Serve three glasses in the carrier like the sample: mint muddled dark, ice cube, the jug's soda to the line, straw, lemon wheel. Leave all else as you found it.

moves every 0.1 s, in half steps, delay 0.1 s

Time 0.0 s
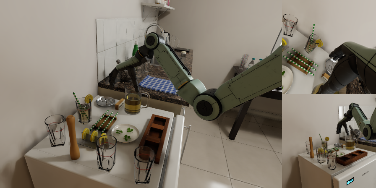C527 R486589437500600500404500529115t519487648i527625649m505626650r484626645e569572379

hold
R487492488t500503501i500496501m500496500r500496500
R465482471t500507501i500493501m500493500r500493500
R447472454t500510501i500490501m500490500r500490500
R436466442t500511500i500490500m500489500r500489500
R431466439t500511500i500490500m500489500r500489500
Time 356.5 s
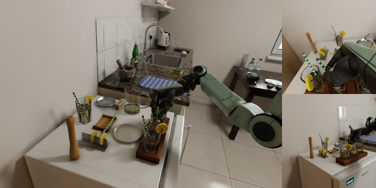C527 R525598395474568432407502538000t520544648i522567650m508553582r486550573e605572349

Rt500501500i500498500
Rt500500499i500501500
Rt500500499
Rt500499500
Rt500499500i500501500
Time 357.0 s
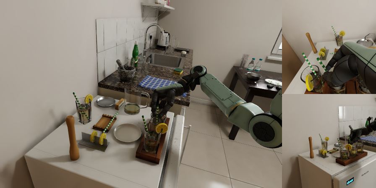C527 R525598395474568432407502538000t519544648i522568650m508553582r486550573e605572349

Rt500498500i499502500
Rt500496500i499504500
Ri499505500m500500502r500500501
Rm500499504r500499504
Rm500498505r500499505
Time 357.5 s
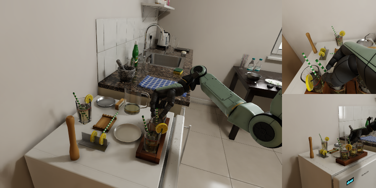C527 R525598395474568432407502538004t519539648i521572650m508553583r486550573e605572349

Ri500501500m500499504r500499505
Rm500500503
hold
Rm500501502r500500501
R504488509
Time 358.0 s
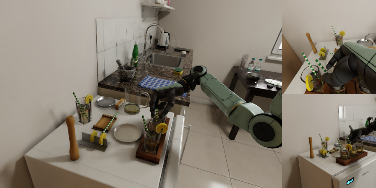C527 R525598395474568432407502538005t519539648i521574650m508552588r487549579e605572349

R509470523
R511458532502500500500
R512452534503500497500
R509444525511498495500
R505432515523498493500
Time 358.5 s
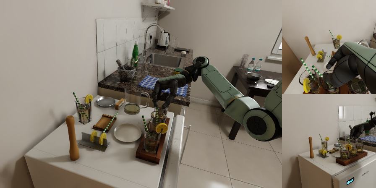C527 R528588402475570433407502538005t519539648i521574650m508553589r487549579e603571354

R504426507528498490500
R499426504532500489500
R479448496530498489500
R452476486526498490500
R430504479523498491500
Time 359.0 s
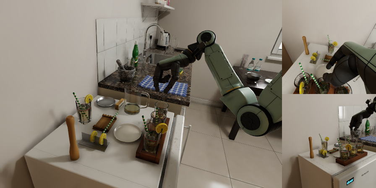C527 R526572404483588456407500537005t519539648i521574650m508553589r487549579e600570358

R416526473521498493500
R412538470517498494500
R412542470517500494500
R412544472518500496500
R414546472518500496500
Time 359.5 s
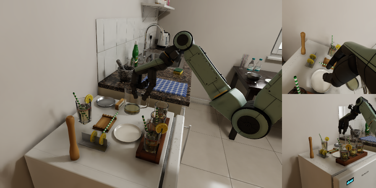C527 R503580397490596473407501536005t519539648i521574650m508553589r487549579e592570355

R414550472516500497500
R414552474516498497500
R418554473516498497500
R418556473516500497500
R420558472518500496500
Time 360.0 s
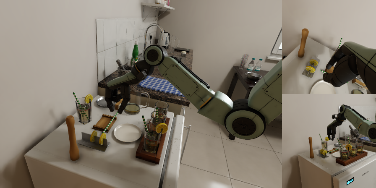C527 R480594391496599487406501534005t519539648i521574650m508553589r487549579e583568353

R421560474516500497500
R432554478514500497500
R445542481512500497500
R467528489
R489512496502500502500
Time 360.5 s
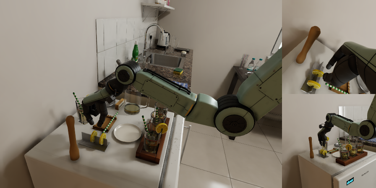C527 R461607385501600500406501534005t519539648i521574650m508553589r487549579e572564351

hold
hold
R500502500500500500500
hold
R500504500
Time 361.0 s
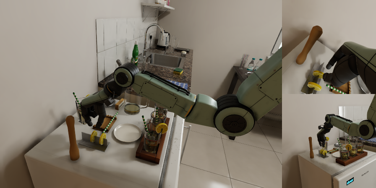C527 R461608385500600500406500534005t519539648i521574650m508553589r487549579e571564351

R499518496500498500500
R496532493500496500500
R496534493
R497530497
R500528498
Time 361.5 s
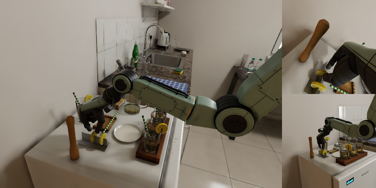C527 R460615384500600500405500532005t519539648i521574650m508553589r487549579e571564350

R502524500
R502514500
hold
hold
Rt500501500i500498500
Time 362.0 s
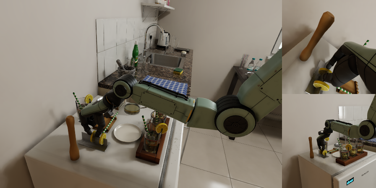C527 R460618384500600500405500532005t519539648i521573650m508553589r487549579e571564350

Rt500504500i500495500
hold
Ri501495500
Rt500503500i501494500
Rt500503500
